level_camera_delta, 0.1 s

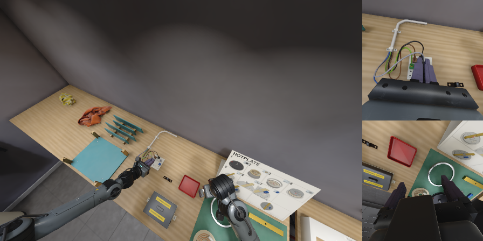R 149 707 64, 0 100 0, 99 0 14, 94. L -199 828 260, 45 60 66, 83 0 -56, 7. Base. Camera 918, 0 81 59, 100 0 0

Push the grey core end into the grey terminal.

R500500500 L520505507515500489493 B500500500
